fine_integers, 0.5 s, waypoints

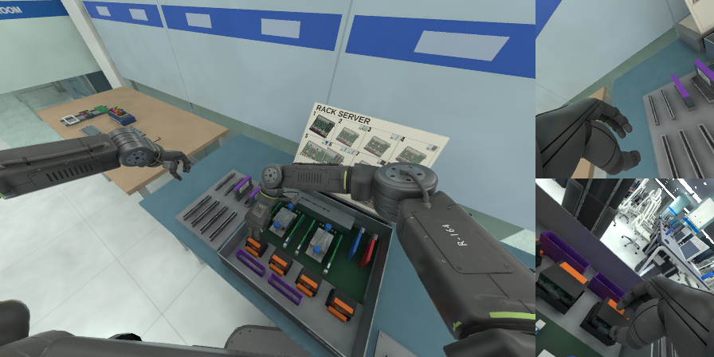R 414 55 89, 0 0 -100, -84 55 0, 21, tips 13 24 104, 21 59 106, 5 57 106, -8 34 55, -18 33 50. L 542 331 207, 0 0 -100, -99 14 0, 25, tips 13 -21 104, 20 -58 105, 6 -58 105, -8 -34 56, -18 -33 50. Base. Camera 136 10 633, 69 5 -72, 8 -100 0
41384,5505,8910,14958,-27584,-57,2114,1273,2431,10417,2060,5912,10649,519,5697,10634,-798,3391,5531,-1758,3290,5022,54210,33066,20748,20589,-23677,-8,2508,1269,-2061,10404,1978,-5814,10486,576,-5842,10493,-835,-3359,5576,-1785,-3305,4966,0,0,0

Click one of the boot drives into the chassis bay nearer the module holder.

44757,-4943,15065,4817,-30989,-2,1841,1276,2348,10433,2042,5579,10623,519,5543,10616,-809,3328,5564,-1768,3287,5063,52139,32709,17828,11880,-29048,-4,2538,1282,-2029,10405,1976,-5828,10484,573,-5857,10490,-770,-3234,5531,-1770,-3298,4971,-30,-1,3
